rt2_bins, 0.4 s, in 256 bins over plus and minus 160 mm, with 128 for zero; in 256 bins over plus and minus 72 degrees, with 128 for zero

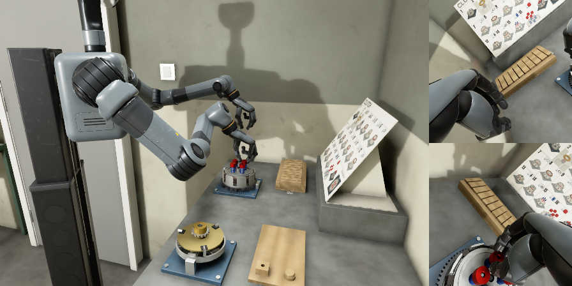R 552 54 120, -1 1 -100, 98 -21 -1, 16, tips 16 31 123, 25 64 125, 6 63 125, -13 40 59. L 625 255 204, 0 1 -100, -86 51 0, 13, tips 17 -32 124, 25 -62 124, 6 -61 124, -13 -40 66. Base. Camera 194 -963 524, 22 93 -30, 97 -23 -1

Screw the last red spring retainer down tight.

0 128 128 132 128 128 196 198 128 125 128 128 131 128 128 130 128 128 128 128 128 128 128 128 128 128 221 128 128 128 128 128 128 128 128 128 128 128 128 128 128 128
